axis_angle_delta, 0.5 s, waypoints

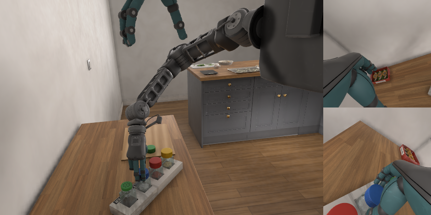R 440 -294 100, 0 2 -100, 49 87 1, 55, tips 13 11 125, 24 82 125, 6 82 125, -10 41 62. L 455 -59 573, 0 0 -100, -100 0 0, 96, tips 15 12 123, 21 -106 124, 4 -106 125, -13 -107 122. Base. Camera 639 349 591, -39 -85 -35, -90 43 -6

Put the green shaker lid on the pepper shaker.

right position: -0.6 -1.0 3.4; rotation: -0.70 -0.55 -0.46 0.8; gripper: 6.1; thumb: 0.1 -0.3 0.0; index: 0.0 0.3 0.0; middle: 0.0 0.3 0.0; ring: 0.0 -0.1 0.3
left position: 0.0 0.0 0.0
base: 0.0 0.0 0.0
